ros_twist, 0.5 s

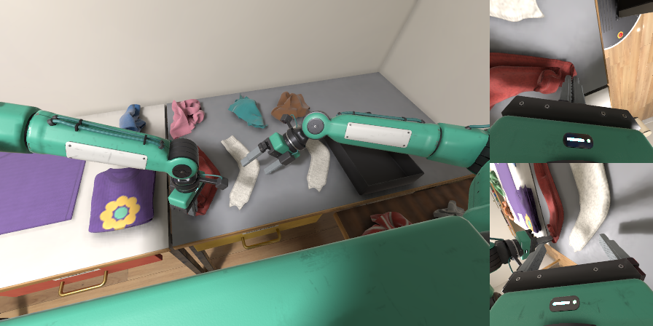R 481 -132 881, -2 74 -67, 11 -67 -74, 109. L 403 81 829, -15 10 -98, -85 50 18, 3. Base. Head -12 54. Camera 126 -16 1411, 57 -12 -81, -21 -98 0

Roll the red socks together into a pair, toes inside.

right_twist: {linear: {x: 0.000, y: -0.001, z: 0.000}, angular: {x: 0.00, y: 0.00, z: 0.00}}
right_gripper: {position: 0.109}
left_twist: {linear: {x: 0.020, y: -0.012, z: 0.015}, angular: {x: 0.25, y: 0.46, z: 0.00}}
left_gripper: {position: 0.004}
cmd_vel: {linear: {x: 0.000, y: 0.000}, angular: {z: 0.000}}
head: {pan: 0.00, tilt: 0.00}
